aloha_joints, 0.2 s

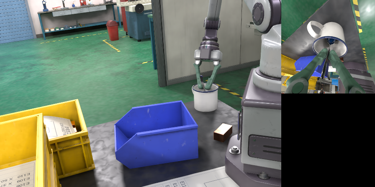R joints 59 57 98 20 49 -162, 233 -280 868, 3 44 -90, -100 5 -1, 5. Camera 24 579 1208, 44 -82 -37, -90 -43 -11
[1.029, 0.993, 1.716, 0.345, 0.847, -2.835, 0.05]

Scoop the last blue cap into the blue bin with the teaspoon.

[1.030, 1.000, 1.709, 0.346, 0.847, -2.835, 0.00]
